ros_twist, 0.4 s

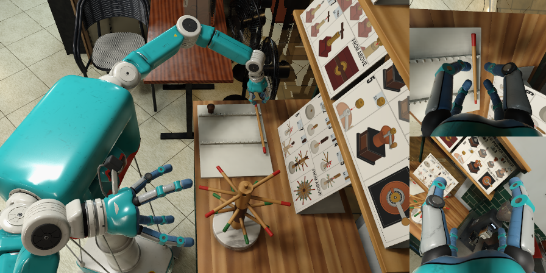R 421 -203 1489, 78 58 -24, 58 -81 -8, 126, tips 0 -73 123, 72 0 123, 0 72 123, -72 0 123. L 471 624 964, 19 7 -98, 40 90 14, 36, tips 0 25 123, 25 0 123, 0 -25 123, -25 0 123. Base. Camera 543 -460 2054, -17 59 -79, 95 31 2

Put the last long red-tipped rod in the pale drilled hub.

right_twist: {linear: {x: 0.000, y: 0.000, z: 0.000}, angular: {x: 0.00, y: 0.00, z: 0.00}}
right_gripper: {position: 0.126}
right_thumb: {thumb_x: 0.000, thumb_y: 0.000, thumb_z: 0.000}
right_index: {index_x: 0.000, index_y: 0.000, index_z: 0.000}
right_middle: {middle_x: 0.000, middle_y: 0.000, middle_z: 0.000}
right_ring: {ring_x: 0.000, ring_y: 0.000, ring_z: 0.000}
left_twist: {linear: {x: 0.004, y: -0.012, z: -0.027}, angular: {x: 0.00, y: 0.00, z: 0.00}}
left_gripper: {position: 0.034}
left_thumb: {thumb_x: 0.000, thumb_y: -0.002, thumb_z: 0.000}
left_index: {index_x: -0.005, index_y: 0.000, index_z: 0.000}
left_middle: {middle_x: 0.000, middle_y: 0.006, middle_z: 0.000}
left_ring: {ring_x: 0.006, ring_y: 0.000, ring_z: 0.000}
cmd_vel: {linear: {x: 0.000, y: 0.000}, angular: {z: 0.000}}
